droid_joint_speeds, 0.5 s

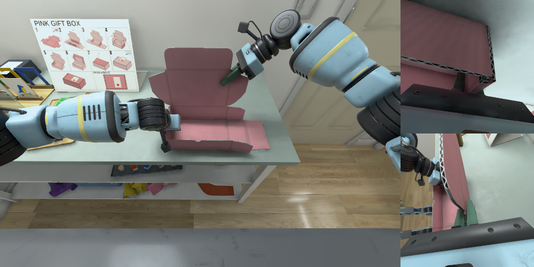R joints 111 25 -73 59 116 -76 -58, 646 -82 981, -3 71 -71, 100 -1 -5, 2. L joints 106 33 -96 105 47 -73 81, 572 120 822, 51 -2 -86, 0 100 -2, 11. Torso joints 390. Base. Head 0 53. Camera 193 0 1285, 60 0 -80, 0 -100 0

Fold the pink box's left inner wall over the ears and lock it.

[0.04, -0.16, 0.03, -0.35, 0.00, -0.11, -0.17, 0.80, 0.00, 0.01, 0.00, 0.00, 0.00, 0.00, 0.00, 0.93, 0.000, 0.000, 0.000, 0.000, 0.00, 0.00]
